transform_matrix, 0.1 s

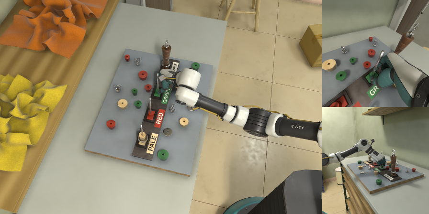R 624 -520 73, 38 13 -91, 32 -95 0, 10, tips 15 29 124, 15 64 126, 7 43 69, -10 40 61, -21 39 55. Base. Camera 563 229 1162, 3 -51 -86, -100 -7 0
matrix: 0.867 0.319 0.384 0.624 0.291 -0.948 0.130 -0.520 0.405 -0.001 -0.914 0.073; gripper: 0.010; thumb: 0.015 0.029 0.124; index: 0.015 0.064 0.126; middle: 0.007 0.043 0.069; ring: -0.010 0.040 0.061; little: -0.021 0.039 0.055
base: 0.000 0.000 0.000

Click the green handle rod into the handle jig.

matrix: 0.867 0.319 0.384 0.624 0.291 -0.948 0.130 -0.519 0.405 -0.001 -0.914 0.076; index: 0.015 0.063 0.125; middle: 0.006 0.043 0.073; ring: -0.010 0.041 0.065; little: -0.021 0.040 0.057
